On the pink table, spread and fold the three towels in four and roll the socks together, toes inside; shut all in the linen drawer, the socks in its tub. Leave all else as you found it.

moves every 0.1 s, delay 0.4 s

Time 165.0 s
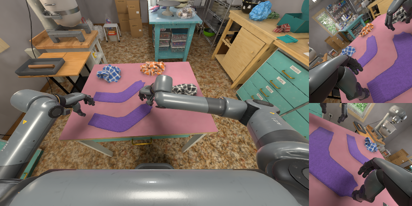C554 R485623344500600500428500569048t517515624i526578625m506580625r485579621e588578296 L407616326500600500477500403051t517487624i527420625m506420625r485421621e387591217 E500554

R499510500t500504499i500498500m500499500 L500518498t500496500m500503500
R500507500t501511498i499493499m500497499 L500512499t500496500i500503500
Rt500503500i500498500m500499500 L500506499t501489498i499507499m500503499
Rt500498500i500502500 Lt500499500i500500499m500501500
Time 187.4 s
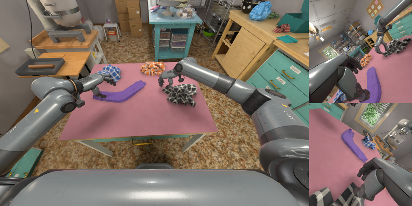C554 R515626383496600502409495541031t517523624i526570624m506570624r485571621e589568300 L438594343519593532452537420062t517492623i527414624m506414625r484414621e375575231 E500554

Le495463505
L499500500e497465504
Le498467503
Le501472506
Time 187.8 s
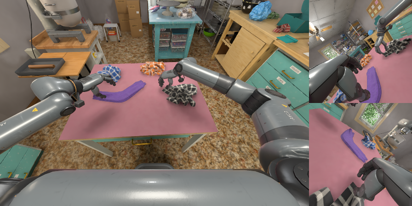C554 R515626383496600502409495541031t517523624i526570624m506570624r485571621e589568300 L438594343519593532452537420062t517492623i527414624m506414625r484414621e370556232 E500554

Le501476505
Le502479505
Le502483504
Le501485502
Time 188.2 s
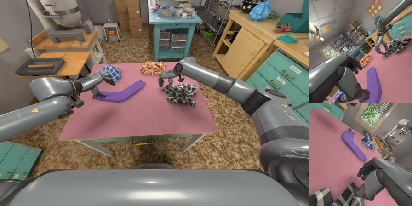C555 R515626382496600502409495541031t517523624i526570624m506570624r485571621e589567300 L438594343519593531452537420062t517492623i527414624m506414625r484414621e369542235 E500554

Le502487503
L499499499
Le503491503
L500500500
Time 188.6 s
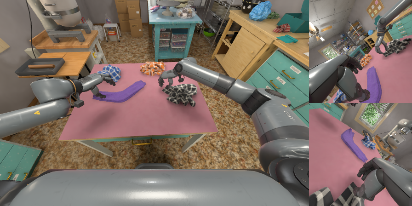C555 R515626382496600502409495541031t517523624i526570624m506570624r485571621e589568300 L438594343519593532452537420062t517492623i527414624m506414625r484414621e370534237 E500554

Le502492504
R500501500i500501500r500499500 L501499500
R501505499500499499500i500500501 L511500496501502499500
R502510498i500499500 L521498493503504498500
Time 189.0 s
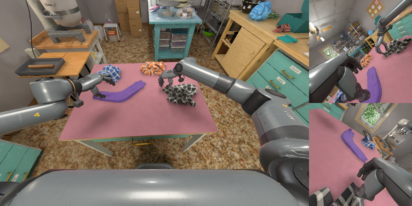C554 R515626383496600502409495541031t517523624i526570624m506570624r485571621e589568300 L438594343519593531452537420062t517492623i527414624m506414625r484414621e371530238 E500554

R501511499i500499500 L521498494503504498500
R500508500 L516499495502504498500
R500504500 L508500497
L503500499
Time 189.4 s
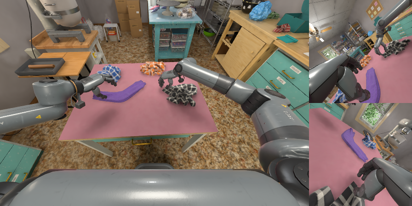C555 R516628382496600502409496541031t517523624i526570625m506570624r485570621e589568300 L442593342521592533450539423062t517492623i527414624m506414625r484414621e371531239 E500554

hold
hold
R501500500
R500504500
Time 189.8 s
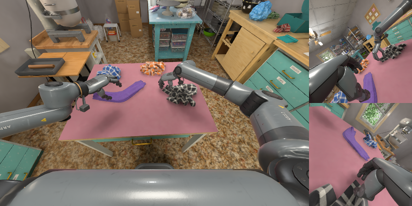C555 R515630382496600502409496540031t517523624i526570625m506570624r485570621e589569300 L447593340524591534448542425062t517492623i527414624m506414625r484414621e370533239 E500554

R500508500
R500511500
R500511500
R500511499
R500510500
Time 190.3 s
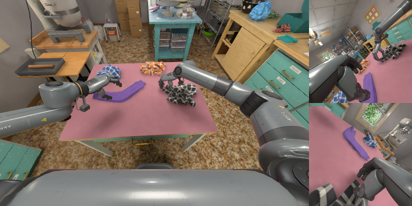C555 R515632382496600502409496540031t517523624i526570625m506570624r485570621e588570300 L447593340524591534448542425062t517492623i527414624m506414625r484414621e370533239 E500554

R500508500
R500507499t500501500
R500506500t500501500
R501505500
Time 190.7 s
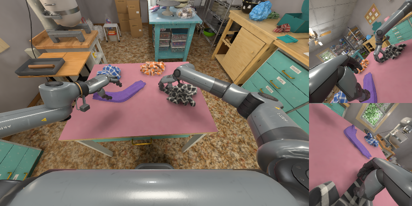C554 R515636382496600502409496541031t517523624i526570625m506570624r485570621e587572300 L447593340524591534448542425062t517492623i527414624m506414625r484414621e370533239 E500554

hold
R500504499t500502500
hold
hold
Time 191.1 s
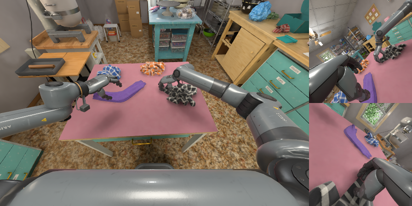C554 R515636383497600502409496541031t517522623i526570625m506570624r485570621e587572300 L447593341524591534448542425062t517492623i527414624m506414625r484414621e370534240 E500554

hold
R500503500i500499500r500497500
Rt501508499i500496499m500498500r501494500
R500504500t500501500i500499500m500500501r500498500
Rt501509498i500496499m500498499r500497500
R500503500t500499500i500500501m500498500r500501500
Rt500505500i500499500r500497500
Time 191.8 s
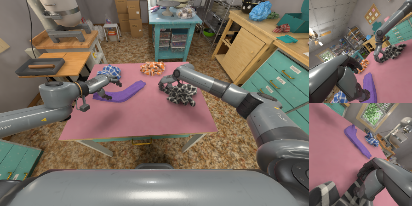C554 R515636383497600502409496541030t517523623i525568624m506570624r486567621e587572300 L447593341524591534448542425062t517492623i527414624m506414625r484414621e370533240 E500554

Rt501514497i500494498m500496499
Rt502525493i499487496m500493498r500497500
Rt503528490i499486495m500492497r500497500
R499502500t502517493i499491497m500493498r500497500
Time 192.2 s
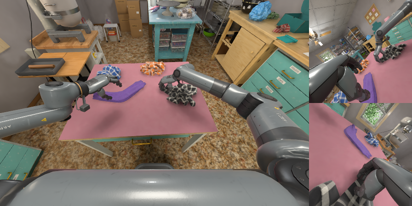C554 R516636383497600502409496541026t517525623i525567625m506568624r486565621e587572300 L447593341524591534448542425062t517492623i527414624m506414625r484414621e370533240 E500554

Rt501507498i500494499m500496500r500496500
R500501499t501501500i500496500m500499501
R500503500t500498501i500498500m500500501r500497500
Rt500497502i500498500m500500501r500497500
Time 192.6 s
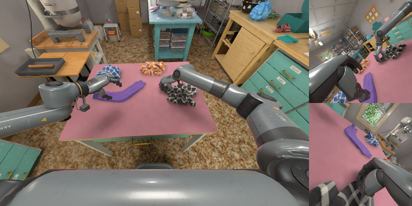C555 R515637382496600502409496540000t518544618i525558622m506560622r486561621e587572300 L447593340524591534448542425062t517492623i527414624m506414625r484414621e370533239 E500554

Rt500495502i500500501
Rt500495502i500501501m500501501r500498500
Rt500495502i500502501m500502501
Rt500494502i500504501m500503501r500502500
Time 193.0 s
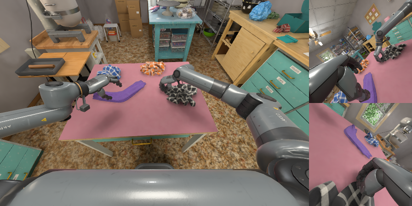C554 R515636383496600502409496540000t517542620i524557623m506558623r487557621e587572300 L447593341524591534448542425062t517492623i527414624m506414625r484414621e370533240 E500554

Rt499492503i500504502m500502502r500505500
Rt499490504i500505502m500502502
Rt500495502i500502501m500502501r500499500
Rt501505499i500496499m500498500r500495500
R502505499t502514495i499490496m500495498r501494500
Rt502519492i499487495m500494497
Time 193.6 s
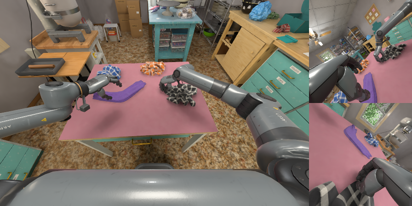C554 R515636383496600502409495540004t517539622i525559624m506559624r486560621e587572300 L447593341524591534448542425062t517492623i527414624m506414625r484414621e370533240 E500554

Rt503524489i499485494m500492497
Rt503524487i499484493m500493497
Rt504524487
Rt504525487i499483493m500492497r500499500
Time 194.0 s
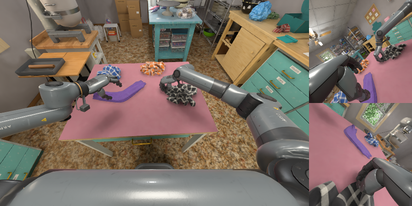C554 R515636383496600502409496540000t517543621i524556624m506557623r487554621e587572300 L447593341524591534448542425062t517492623i527414624m506414625r484414621e370533240 E500554

hold
hold
Ri499482492m500492496r500499500
hold
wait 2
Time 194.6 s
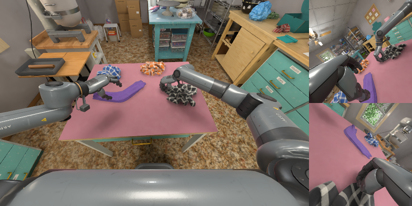C554 R515636383496600502409495540000t517545621i524556624m506556623r487553621e587572300 L447593341524591534448542425062t517492623i527414624m506414625r484414621e370533240 E500554

R502498499
R502492499
R503482500500501500500
R504475499
R504471497500502500500 L500500499501500500500
R505470497
R507468497500502501500
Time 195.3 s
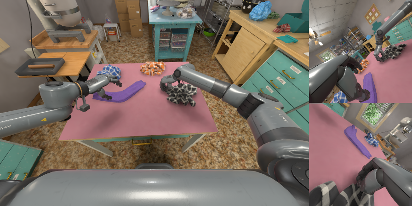C555 R516634382496600502409496541000t517545621i524556624m506556623r487552621e589571299 L447593340524591534448542425062t517492623i527414624m506414625r484414621e370533239 E500554

R508469496500503501500
R509470495500504502500e514484495
R509470495501504502500e515486492
R511470494501505502500e516489489
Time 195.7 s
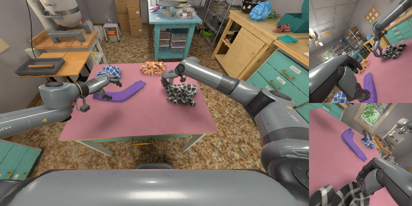C554 R518621381496600502410495543000t517545621i524556624m506556623r487552621e594566298 L447593340524591535448542425062t517492623i527414624m506414625r484414621e370534239 E500554

R512471493501505503500e516488489
R512471492502505503500
R512471492502505503500
R512471492501505503500
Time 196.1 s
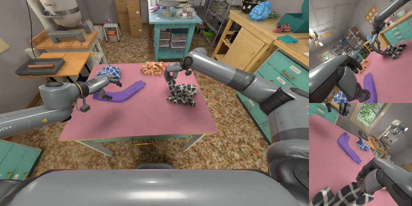C555 R522608379494600504413493548000t517545621i524556624m506556623r487552621e601560294 L447593340524591535448542426062t517492623i527414624m506414625r484414621e370534239 E500554

R511471492502506503500
R509471492502506503500
R508470493502505503500
R506469493502505503500t505524487
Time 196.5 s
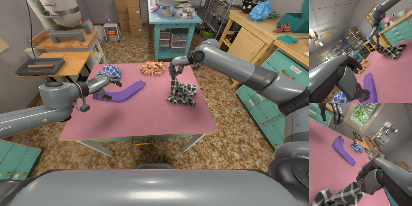C555 R527594375490599507417487555000t516545621i524556624m506556623r487552621e608554288 L447593340524591535448542425062t517492623i527414624m506414625r484414621e370534239 E500554

R504469493502505503500
R503469493502505503500
R503468494503505503500e506484490
R503468494503504503500
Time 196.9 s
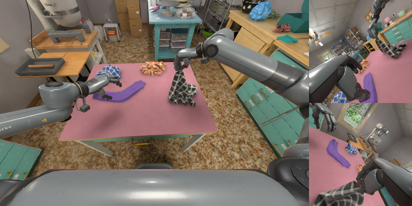C555 R531581372486598512423482561000t516545621i524556624m506556623r487552621e613549282 L447593340524591535448542425062t517492623i527414624m506414625r484414621e370534239 E500554

R502469493502504503500
R502469493502505503500
R502468494503505503500
R502468494503504502500
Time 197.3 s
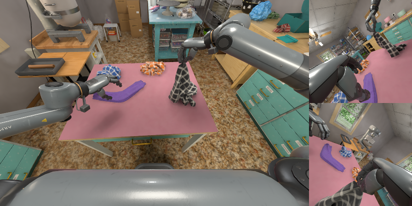C555 R533567369483597517429476566000t516545621i524556624m506556623r487552621e616543278 L447593340524591535448542425062t517492623i527414624m506414625r484414621e370534239 E500554

R502469494503504502500
R501469494503504503500
R501468494503504503500
R501468494503505503500
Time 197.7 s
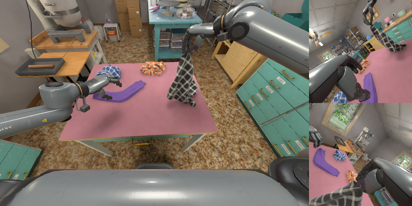C555 R534553366480595522435470570000t516545620i524556624m506556623r487552621e617538274 L447593340524591535448542425062t517492623i527414624m506414625r484414621e370534239 E500554

R501469494503505503500
R501472494503504502500e500488495
R500476496503503501500m500491496
R500482497502502501500r500499500
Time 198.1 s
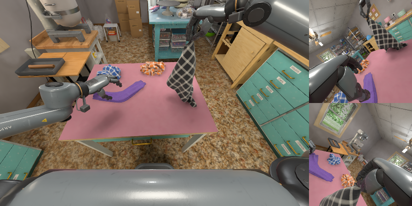C555 R534539364477593527441464572000t516545620i524556624m506556623r487552621e618534271 L447593340524591535448542425062t517492623i527414624m506414625r484414621e370534239 E500554

R500487498501501501500
R501493499501501501500t506524487
hold
hold
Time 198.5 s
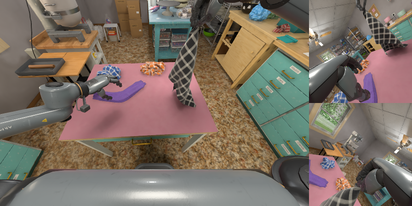C554 R534528362477592533446460574000t515545620i524555623m506556623r487552621e618530270 L447593341524591535448542426062t517492623i527414624m506414625r484414621e370534239 E500554

hold
hold
hold
hold
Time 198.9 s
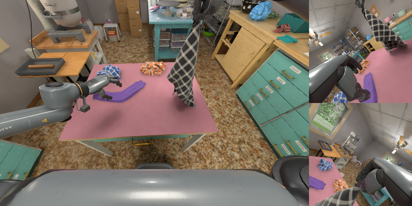C555 R534525361476591534448458574000t515546620i524553623m506556623r487551621e618530270 L447593340524591535448542425062t517492623i527414624m506414625r484414621e370534239 E500554

hold
hold
hold
hold
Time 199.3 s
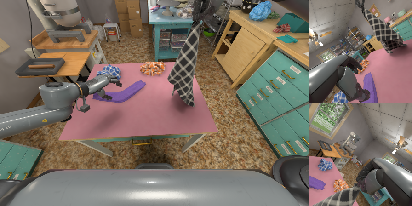C555 R534525361476591534447458574000t515546620i524553623m506556623r487551621e618530270 L447593340524591535448542425062t517492623i527414624m506414625r484414621e370534239 E500554

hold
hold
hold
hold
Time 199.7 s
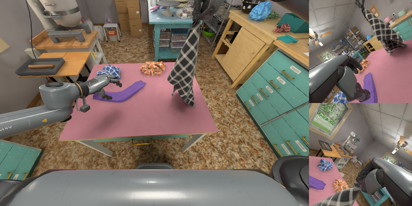C555 R534525361476591534447458574000t515546620i524553623m506556623r487551621e618530270 L447593340524591535448542425062t517492623i527414624m506414625r484414621e370534239 E500554

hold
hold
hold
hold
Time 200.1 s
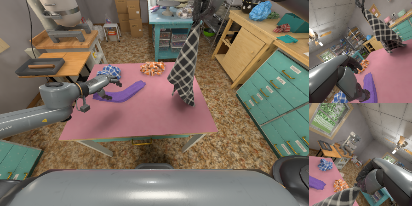C555 R534525361476591534447458574000t515546620i524553623m506556623r487551621e618530270 L447593340524591535448542425062t517492623i527414624m506414625r484414621e370534239 E500554

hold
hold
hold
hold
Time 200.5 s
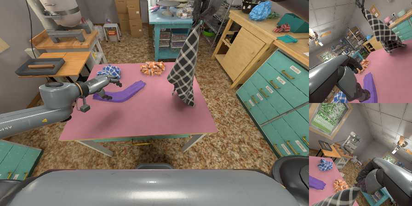C555 R534525361476591534447458574000t515546620i524553623m506556623r487551621e618530270 L447593340524591535448542425062t517492623i527414624m506414625r484414621e370534239 E500554

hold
L501500500499498499500e501494503
L502500500497496497500i500501501e501495503
L503500501496495495500
L504499501495493493500i500501500r500501500
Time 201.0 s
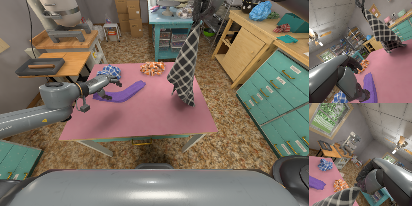C555 R534525361476591534447458574000t515546620i524553623m506556623r487551621e618530270 L447593340524591535448542425062t517492623i527414624m506414625r484414621e370534239 E500554

L505500500494491492500m500501500
L507501500494491492500t500499500i500501500
L508501501494491491500
L508501501493490491500
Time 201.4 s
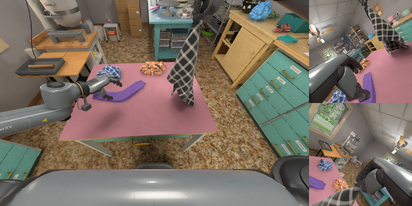C555 R534525361476591534447458574000t515546620i524553623m506556623r487551621e618530270 L448593341527591532456541420062t517492623i527414625m506414625r484414621e370533240 E500554

L508501501494490491500m500501500
L509501501494490491500t500499500r500501500
L510501501494490491500
L511502500494491491500
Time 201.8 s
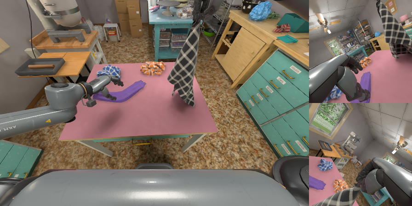C555 R534525361476591534447458574000t515546620i524553623m506556623r487551621e618530270 L451593341535590527473538411060t517492623i527415625m506415625r484415621e370536243 E500554

L512502501495491491500t500495500i500502500m500502499
L513502501495490490500t500499500m500501500r500501500e501520510
L513502501495491491500t500496500m500502500e501503515
L513503501496492492500t500501500m500501500r500501500e502486520
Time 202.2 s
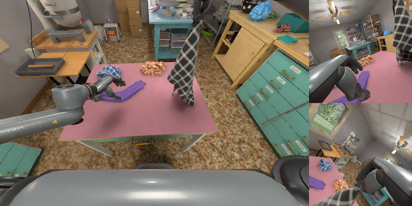C555 R534525361476591534447458574000t515546620i524553623m506556623r487551621e618530270 L456594341544587525492531405059t517491623i527415625m506415625r484416621e369544245 E500554

L512503501496492492500e504476523
L512503501496492492500e505477524
R500500500 L512503501496492493500t499500500i500501500r500501500e506487523
L515504501496492492500t500499500e505499522
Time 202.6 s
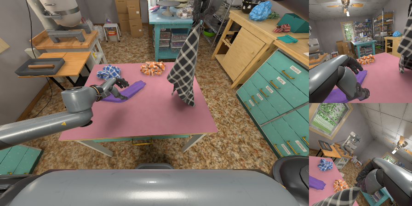C554 R534525361476591534447458574000t515546620i524553623m506556623r487551621e618530270 L462594342552582525510523403054t517488624i527417625m506417625r484416621e370546251 E500554

L519505501496491490500i500499500r500501500e506514522
L522505502497490490500i500501500m500501500r500501500e507525523
L524507502498489490500i500500499m500501500r500501500e510532525
L526508502499489490500t500496500i500503500r500501500
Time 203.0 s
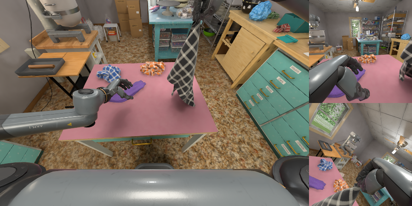C555 R534525361476591534447458574000t515546620i524553623m506556623r487551621e618530270 L467596342558577528525516404055t517489624i527418625m506418625r484417621e372541261 E500554

L529508503499490490500t500498500i500502500m500501500r500502500
L532509504500490491500t500496500i500502500m500501500e525551523
L534510504502489491500t500499500i500501500m500502500r500502500e532561517
L534512505503489492500t500497500i500502500m500501500e538564509
